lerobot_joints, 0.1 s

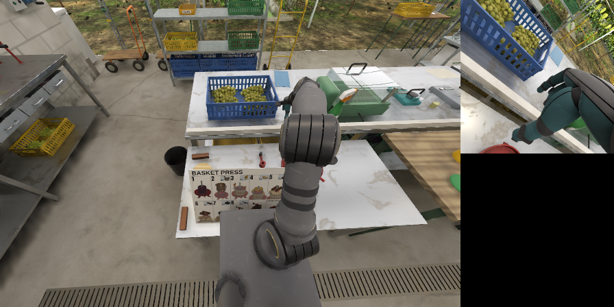R joints -14 22 -37 93 30 34 -28, 566 -120 329, -1 -4 -100, 99 -14 -1, 48, tips 12 -2 104, 12 80 105, 5 37 62. Torso joints 585. Base. Camera 12 156 807, 58 -2 -82, -4 -100 0
{"j1.pos": -14.2, "j2.pos": 22.4, "j3.pos": -36.7, "j4.pos": 93.1, "j5.pos": 29.5, "j6.pos": 34.4, "j7.pos": -28.4, "grip.pos": 59, "thumb_x.pos": 12.5, "thumb_y.pos": -1.6, "thumb_z.pos": 104.5, "index_x.pos": 12.3, "index_y.pos": 80.4, "index_z.pos": 105.4, "middle_x.pos": 5.4, "middle_y.pos": 36.7, "middle_z.pos": 62.3, "t1.pos": 585.0, "forward.pos": 0.0, "left.pos": 0.0, "turn_left.pos": 0.0}

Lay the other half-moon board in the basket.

{"j1.pos": -14.2, "j2.pos": 22.1, "j3.pos": -36.7, "j4.pos": 93.4, "j5.pos": 29.5, "j6.pos": 34.3, "j7.pos": -28.5, "grip.pos": 58, "thumb_x.pos": 12.2, "thumb_y.pos": -1.1, "thumb_z.pos": 104.5, "index_x.pos": 12.2, "index_y.pos": 80.3, "index_z.pos": 105.4, "middle_x.pos": 5.4, "middle_y.pos": 36.8, "middle_z.pos": 61.6, "t1.pos": 585.0, "forward.pos": -3.9, "left.pos": 0.8, "turn_left.pos": 0.0}
